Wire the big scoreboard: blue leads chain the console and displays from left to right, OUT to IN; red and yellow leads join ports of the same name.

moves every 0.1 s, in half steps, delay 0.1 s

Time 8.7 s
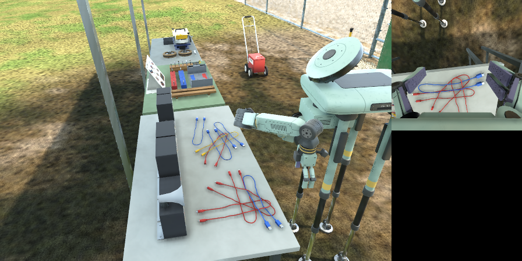C532 R599702466500600500499500400120e545665535

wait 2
R504502499500500498500
R510504500501500494500
R516506500500502492500e499502502
R522506499499504488500e499498506
R530506497498504484500e500498508
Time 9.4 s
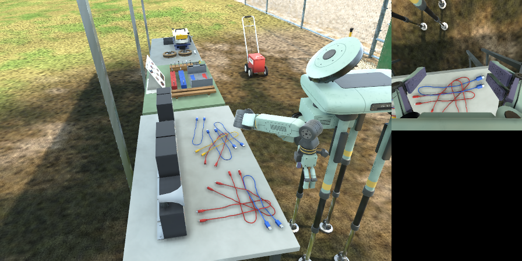C532 R601703466504600500498500400120e545665535

R536508495499504480500e498504507
R542508496500506475500e497506505
R549506496499508471500e496506509
R554504495498510467500e497506511
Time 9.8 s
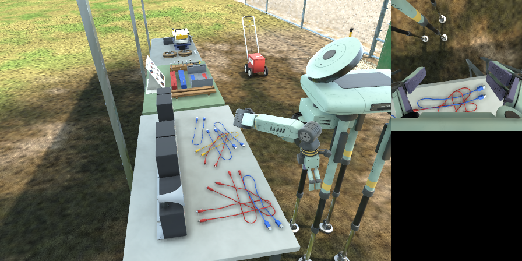C532 R608705465517598499495500400120e545666536

R560500494500512465500e495508512
R562494491501514461500e496508509
R563488489502518458500e495508512
R564482484504522456500e495510512
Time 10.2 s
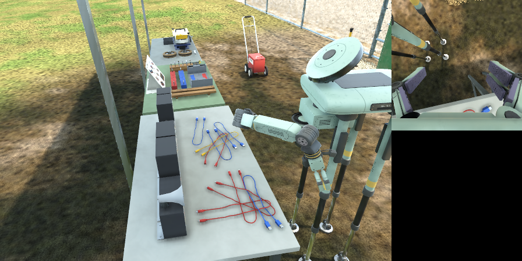C532 R621705464541591497487503401120e544666538

R565476480505526452500e495512514
R562466475504530448500e495512520
R554458466506532447500e494512518
R545452458509536444500e494512516
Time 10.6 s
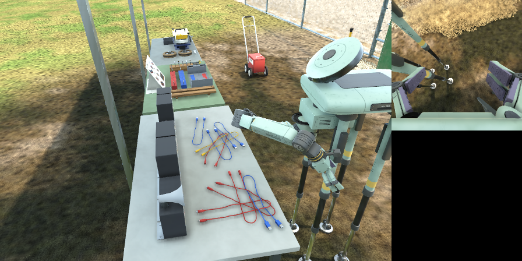C532 R634700460568573490472513405120e543668541

R533448451513542441500e494514518
R517444442514546441500e493514522
R500446434516552440500e493516522
R480450425519556442500e493516522
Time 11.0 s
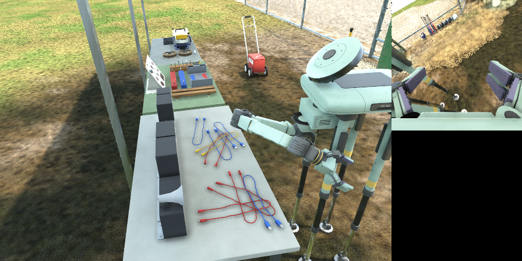C532 R642689450586543472455536418120e542670544

R458460422523558443500e495516522
R437472417527562440500e495516524
R419484421532566439500e496514526
R412490433543566432500e498506527
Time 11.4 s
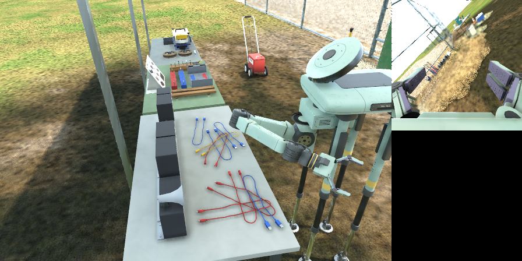C532 R634680433580515441449568448120e541673548

R427488460549554429500
R453484483552542428500
R476478502550530428500
R479476507545526431500e508484525
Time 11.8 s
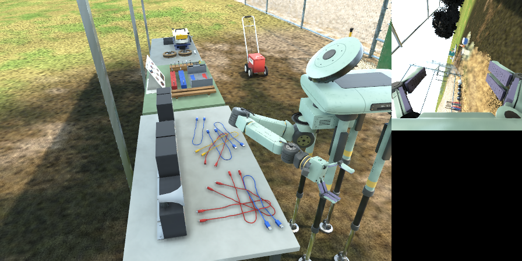C532 R619677424555506417481598494120e542672554

R463478507542530434500e507490529
R442482506539534441500e507494535
R422488511538538445500e508498543
R414496519535540450500e509504547
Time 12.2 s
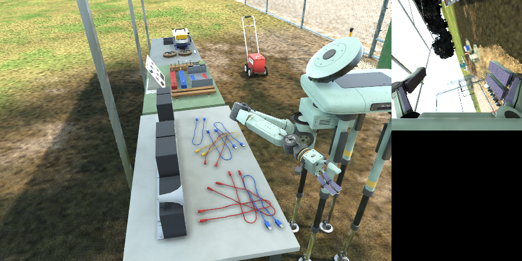C532 R613673425542509410525595521120e544668560

R408504528536542454500e510506551
R401510541536540462500e511512555
R378512558536540471500e512522567
R347512582536540485500e517532580
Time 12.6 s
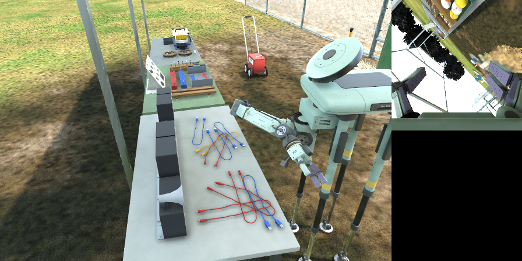C532 R592673431518526405566568531120e546670572

R324512615537534499500e523548593
R333512641536522506500e530556598
R364512659534508506500e537554592
R395512671532498503500e544554588
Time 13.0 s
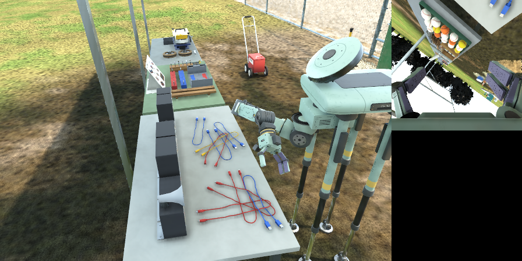C532 R562676450499547412576557529120e550680591

R416512689528492497500e557548589
R430520688525498492500e566534585
R432530677525518484500e575516581
R428542660527540477500e576494568
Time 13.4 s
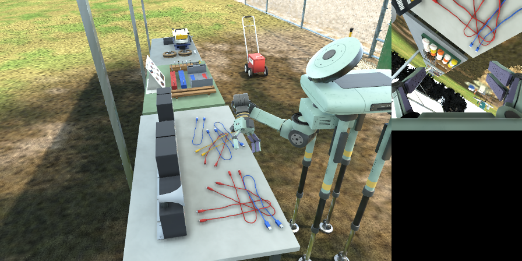C532 R540679493501565424577548542120e562691610

R424552652529558474500e580476559
R429556649530566472500e581472552
R442554650528570473500e578468543
R454548649525568475500e574472535
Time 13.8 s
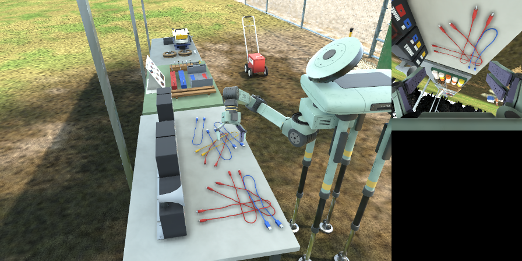C532 R525689526490579440595525517120e578689623

R468544648523566478500e575470531
R480542647522564478500e572474526
R492538644520562479500e571472520
R501532633518558479500e563476515
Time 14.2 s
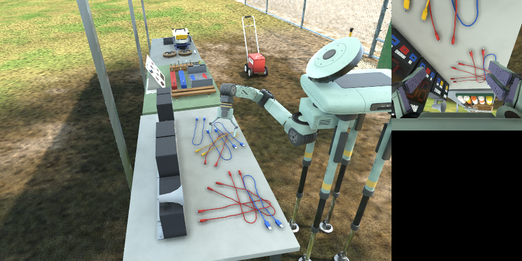C532 R518698557481590460596508473120e594684630

R511526623516552482500e558476511
R517524611515548484500e554482510
R520522600513542487500e549482507
R521516586512538489500
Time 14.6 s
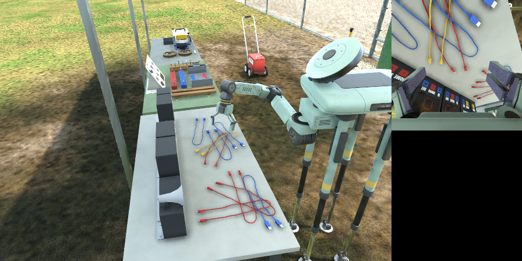C532 R521704583482596477579500439120e607680633

R524514574510534489500
R524512564508528490500
R520508551506522492500
R516506539505518495500
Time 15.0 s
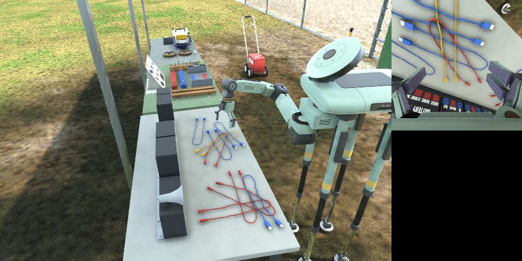C532 R525708599485598488562499421120e615678634

R510504526505512497500
R506502515503506497500e510490498
R503502505
R500500502
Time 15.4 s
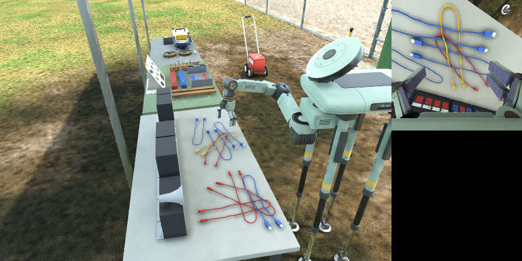C532 R528709606487599492554500416120e618676634

hold
hold
B501500501
B509501510
B523504525
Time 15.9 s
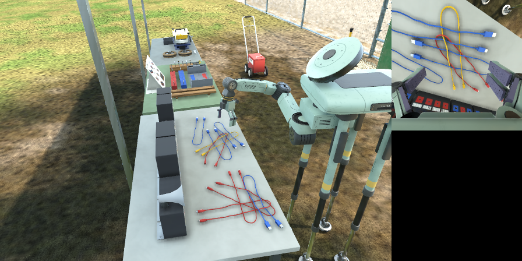C532 R528708605488599492554500416120e618676634

B536507540
B540508545
B532506537
B515503518
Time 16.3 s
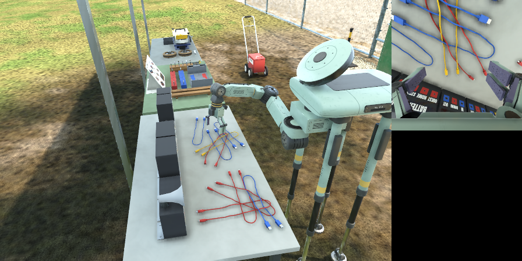C532 R507709584489599491563500423120e597676624

hold
hold
hold
hold
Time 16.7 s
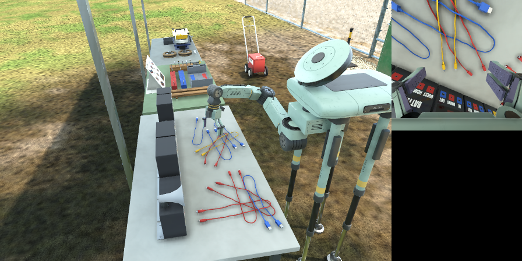C532 R505708581489599491564500423120e591676621

hold
hold
R499502480500504500500
R498506457500510500495
R497508427500516500500e476480487
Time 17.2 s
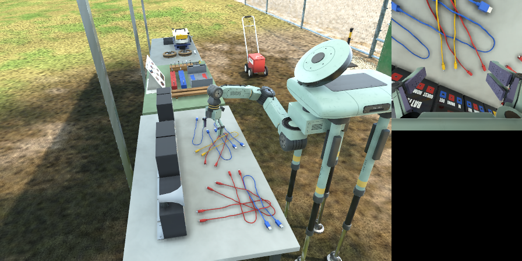C532 R505709581489599491564500423120e591676621

R495510404500522500474e466470479
R495514386500532500500
R495516376500540500460e431486471
R494518374500548500460e415498465
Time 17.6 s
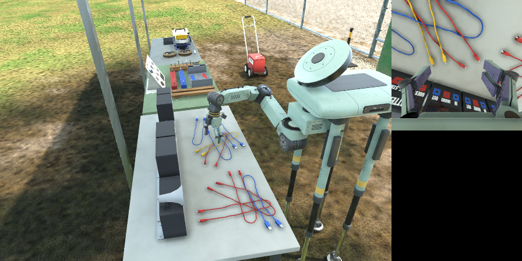C532 R504711561487599493550500413101e584670617

R495518376498552500460e409500456
R494518374498556500460e402504445
R494518374498558500460e403494433
R493520378498560500460e403500423
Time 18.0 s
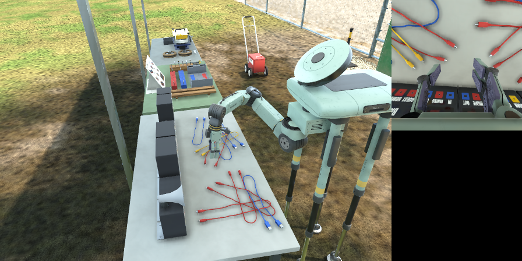C532 R503715534486599499515501401064e564670607

R494520380499560502468e409496413
R496526382498558500500e418494407
R496532390498554500500e422512408
R496542408498548500500e435522419
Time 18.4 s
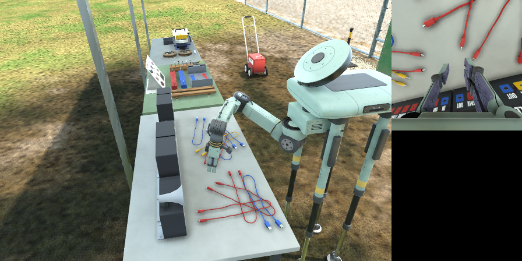C532 R502720508486599505472501404028e545668589

R495550429500542500500
R498548451500532502500
R499540469499520502500
R499522486498510500500
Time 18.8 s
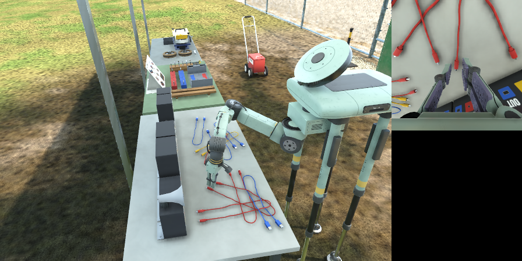C532 R501729492488599509444501417023e534672573

hold
hold
hold
hold
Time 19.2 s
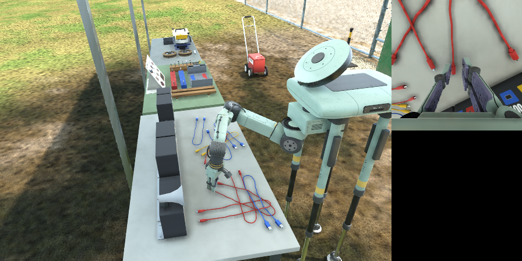C532 R501732490488599509441501420023e533673572

R497518513500502500500
R495536524500504500500
R496540519
R499532506
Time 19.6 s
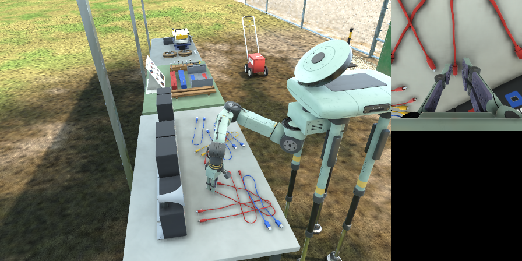C532 R501736493488599509439500420023e533675574

R500518500
hold
R500504500500500500477
hold
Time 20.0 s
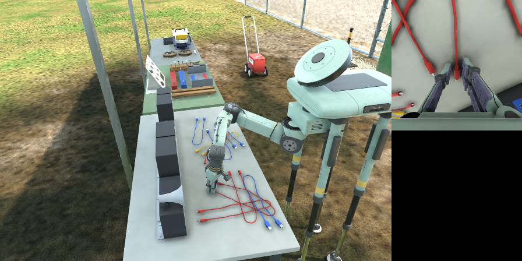C532 R500739494488599509439500421023e533677575

hold
R502504501
hold
hold
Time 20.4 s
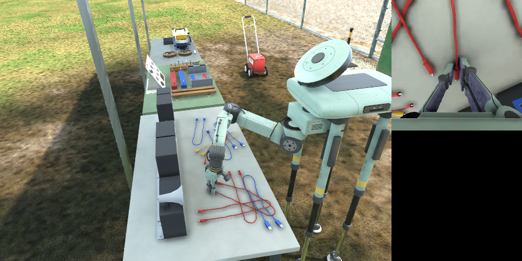C532 R500740494488599509439500421012e533677575

hold
hold
hold
hold
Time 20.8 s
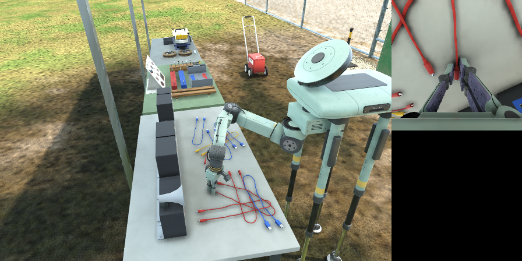C532 R500740494488599509439500421012e533677575

R499486502500498500500e504486499
R497466503500494500500
R493440504500488500500
R486424510502480500500
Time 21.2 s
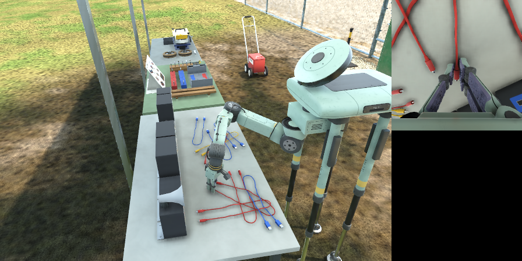C532 R500736494488599509441500420012e533675575

R475428523502468500500
R463444534500456502500e518490524
R457472541500450502500e519504535
R455492544500446502500
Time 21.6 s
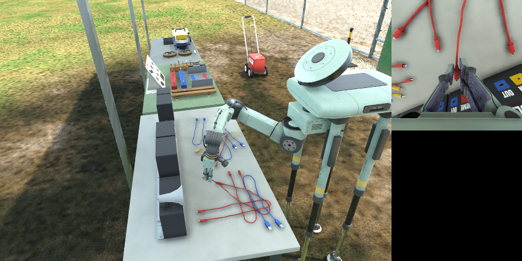C532 R495722498486599506460500408012e536672578

R457504541500446502500
R456510538501450504500
R451522526501458504500
R446532515500468502500e492528502
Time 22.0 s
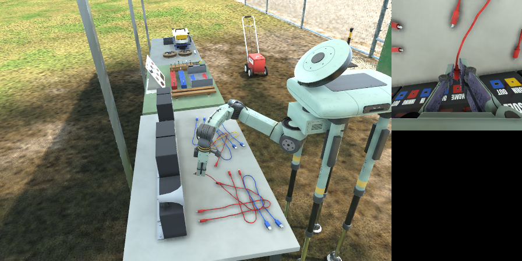C532 R486722507483599500498500400012e538677585

R454534505500480502500e487520491
R467526500500492502500e492512494
R484514500
hold
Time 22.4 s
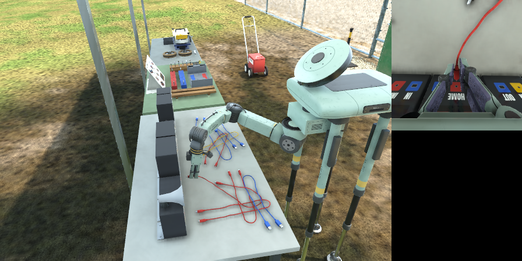C532 R476728509482598498514500401012e537682585

R500500500
hold
hold
R491500498
R483500498
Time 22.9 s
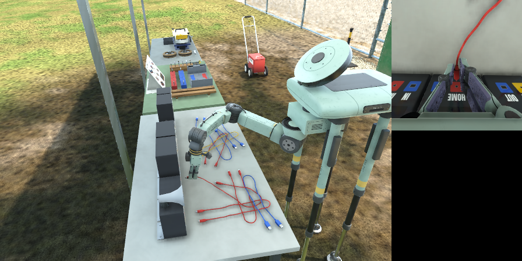C532 R475729509482598498514500401012e536682584

R479500497
R479500497
R483500498
R485500497
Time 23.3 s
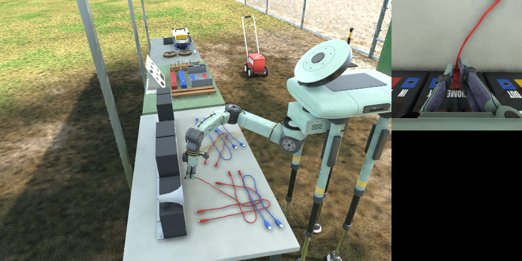C532 R471729508482598498514500401012e535683582

R487498497500498502500
R485498497499498504500
R485498497499500504500
R483498498
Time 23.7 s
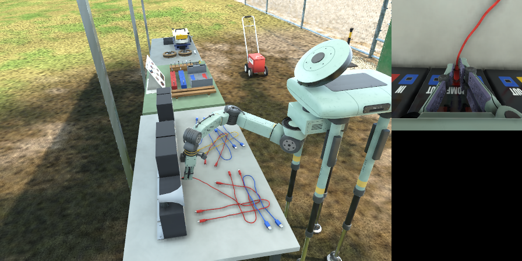C532 R469729508482598498514500401012e534683580

R479498497499500506500
R479498497
R481498496498500507500
hold
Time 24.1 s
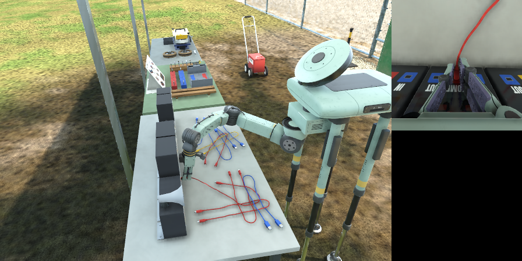C532 R468729508482598498514501401012e533683579

hold
R491500498499500504500
R500500500500500500511
hold
R502500500
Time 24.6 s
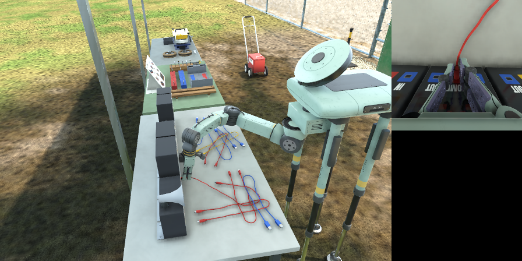C532 R467729508483598498514500401013e533683579

hold
R502498500
R508486500500502500500e507484504
R523470501500504500500
